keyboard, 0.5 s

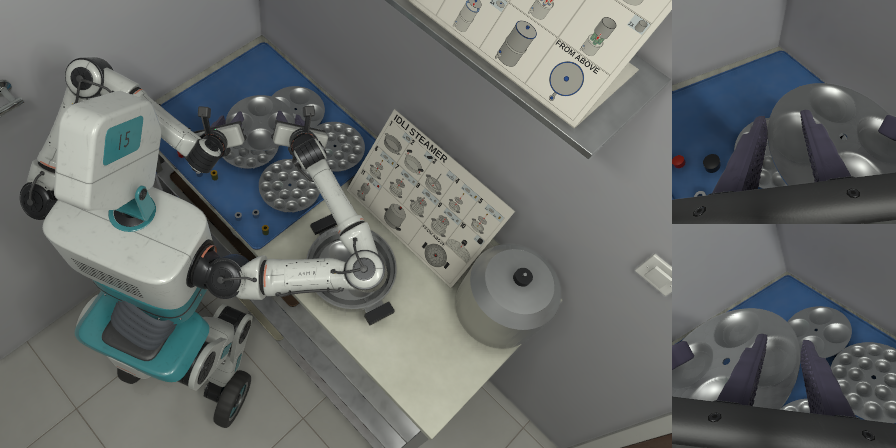R -45 1304 999, -22 54 81, 94 33 4, 39. L -197 1307 992, 12 54 83, 95 -32 7, 39. Base. Camera 2394, 5 88 46, 100 -6 0

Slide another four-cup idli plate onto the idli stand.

R> x1 L> x1 B 0 0 -3.9
